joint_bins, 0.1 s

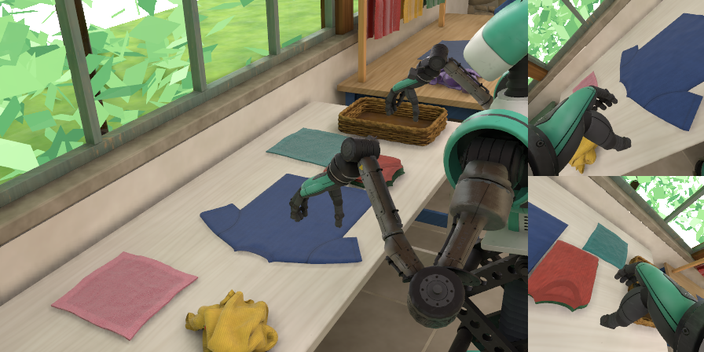R joints 19 48 12 129 41 -103 30, 447 -355 191, -1 -1 -100, 97 -22 0, 79, tips 15 0 124, 21 93 125, 4 94 125, -12 93 122, -27 91 108. L joints 6 55 14 143 51 -95 35, 397 283 173, 0 0 -100, -100 0 0, 76, tips 15 -3 125, 21 -92 126, 4 -94 125, -12 -93 122, -28 -94 107. Torso joints 236. Base. Camera -169 1319 880, 51 -74 -45, -84 -54 -7

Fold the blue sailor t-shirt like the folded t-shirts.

135 127 116 130 126 125 133 188 128 130 129 128 126 129 128 128 128 128 126 128 128 127 128 128 128 122 130 123 129 132 192 128 125 129 128 132 129 128 131 128 128 130 128 129 129 128 128 128 128 128
